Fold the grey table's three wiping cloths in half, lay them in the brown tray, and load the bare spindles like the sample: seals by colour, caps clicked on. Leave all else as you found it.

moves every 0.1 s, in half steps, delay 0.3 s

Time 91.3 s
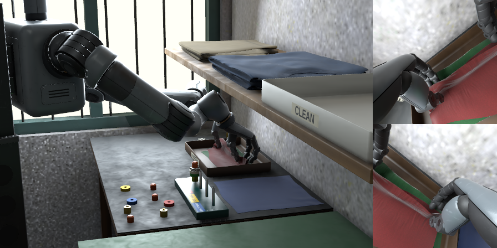C515 R543649704500600500597500525033t512525623i526570625m506577624r485575622e490593611 L532648744500600500403500474033t517478624i526430625m506428625r485428622e418593733

R500498502 L500500500
L500500502502498502500
R500498500
R500498500
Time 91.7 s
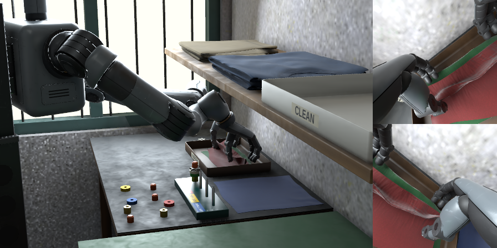C515 R543648704500600499597500526054t517511624i527581625m506581624r484581621e490592612 L532648744500600500404500474053t517488624i527419624m506419624r484419621e418593733

R500498500498500498500
hold
hold
R502496500 L504496502
R504494500 L506494502
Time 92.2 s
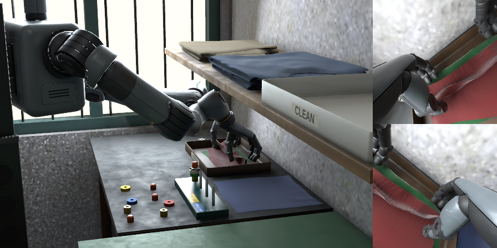C515 R543648704501600499597500526053t517512624i527581625m506581624r484581621e490592612 L532648744500600500404500473053t517488624i527419624m506419624r484419621e419593733

R508490501 L508490503
R508486501 L508486503
R510482501e510486501 L510482505502500500500
R510482501500500502500 L510480505
